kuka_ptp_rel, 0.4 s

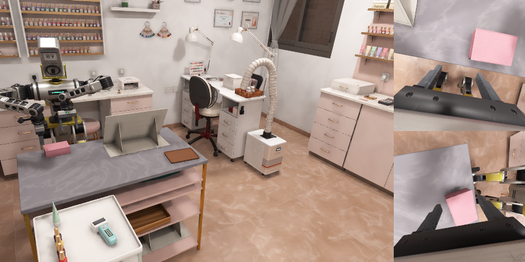R joints 102 32 -105 90 -66 93 -38, 425 -145 133, -29 -2 -96, -96 -5 29, 85. L joints 110 15 -106 133 -98 78 -60, 298 28 117, 31 1 -95, 2 -100 0, 80. Torso joints 363. Base. Camera 2180 -104 898, -78 47 -41, 49 87 6

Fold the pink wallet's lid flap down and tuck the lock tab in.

END
